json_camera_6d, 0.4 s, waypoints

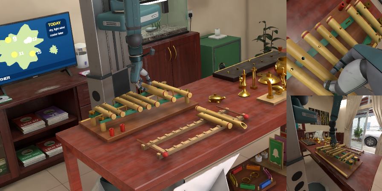R 18 -44 1891, 56 57 61, -58 79 -21, 8, tips 15 30 124, 15 62 125, 7 45 63. Base. Camera 1551, -10 -93 -36
{"arm": {"position": [0.018, -0.044, 1.891], "rotation": [0.595, 0.235, -0.769, -0.579, 0.789, -0.206], "gripper": 0.008, "thumb": [0.015, 0.030, 0.124], "index": [0.015, 0.062, 0.125], "middle": [0.007, 0.045, 0.063]}, "base": [0.000, 0.000, 0.000]}

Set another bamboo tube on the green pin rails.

{"arm": {"position": [0.017, -0.038, 1.894], "rotation": [0.588, 0.238, -0.773, -0.583, 0.787, -0.200], "gripper": 0.000, "thumb": [0.017, 0.047, 0.119], "index": [0.018, 0.046, 0.119], "middle": [0.007, 0.045, 0.063]}, "base": [0.000, 0.000, -0.001]}
